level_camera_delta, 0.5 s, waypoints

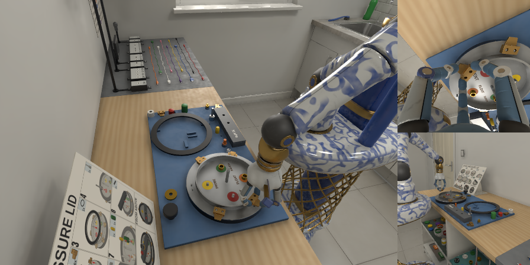R 181 557 367, 0 100 -2, -76 1 65, 30, tips 0 -19 144, 23 11 146, -22 10 146. Base. Camera 639, 2 64 76, 100 -3 0

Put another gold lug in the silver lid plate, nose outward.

R520505506501511499485t500500499i492498497m508498497 B500500500
